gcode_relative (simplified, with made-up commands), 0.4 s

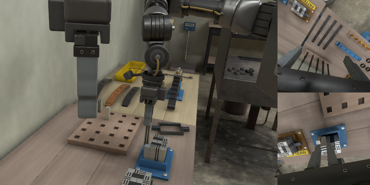R 433 -232 152, 4 9 -99, -38 -92 -10, 16. L 613 156 406, 0 0 -100, 0 100 0, 110. Base. Camera 608 494 537, -17 -91 -36, -98 16 8

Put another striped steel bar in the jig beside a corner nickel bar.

T1 G91 G1 X-3.5 Y5.6 Z-40.1 A0.0 B0.0 C0.0 S12.0
